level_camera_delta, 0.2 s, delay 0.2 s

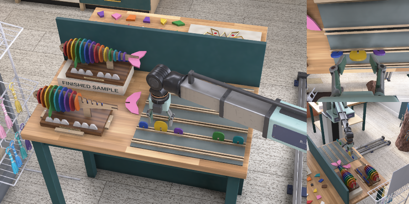R -21 1323 1231, 0 100 0, 97 0 -25, 65. Base. Camera 1384, -3 70 71, 100 4 0

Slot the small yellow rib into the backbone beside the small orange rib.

R500526500 B500500500
